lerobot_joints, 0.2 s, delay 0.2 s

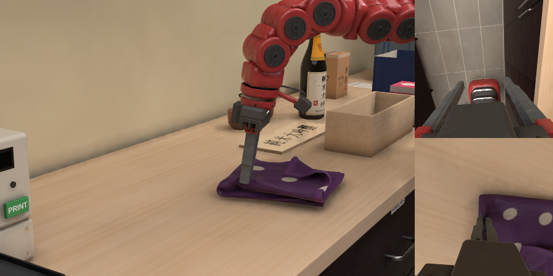R joints -2 18 26 8 24 -30 36, 556 -516 44, 3 -12 -99, -97 -24 0, 4. L joints 10 34 -22 -3 8 -29 33, 659 -49 202, 0 0 -100, 0 -100 0, 80. Torso joints 806. Camera 1584 57 407, -82 -52 -24, -54 84 1
{"right_j1.pos": -2.3, "right_j2.pos": 17.6, "right_j3.pos": 25.5, "right_j4.pos": 7.9, "right_j5.pos": 23.8, "right_j6.pos": -29.8, "right_j7.pos": 36.3, "right_grip.pos": 5, "left_j1.pos": 9.7, "left_j2.pos": 33.8, "left_j3.pos": -21.7, "left_j4.pos": -2.5, "left_j5.pos": 7.6, "left_j6.pos": -29.4, "left_j7.pos": 32.9, "left_grip.pos": 100, "t1.pos": 805.8}

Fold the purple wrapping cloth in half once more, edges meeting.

{"right_j1.pos": -2.3, "right_j2.pos": 17.5, "right_j3.pos": 25.1, "right_j4.pos": 7.5, "right_j5.pos": 23.2, "right_j6.pos": -29.0, "right_j7.pos": 36.4, "right_grip.pos": 0, "left_j1.pos": 9.6, "left_j2.pos": 33.7, "left_j3.pos": -21.6, "left_j4.pos": -2.5, "left_j5.pos": 7.6, "left_j6.pos": -29.4, "left_j7.pos": 32.9, "left_grip.pos": 100, "t1.pos": 805.8}
